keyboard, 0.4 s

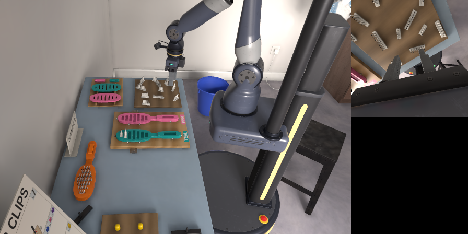R 36 650 1049, 0 100 0, 23 1 97, 43. Base. Camera 717, 5 63 77, 100 -8 0

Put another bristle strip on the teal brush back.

> d7 f13 w13 e1
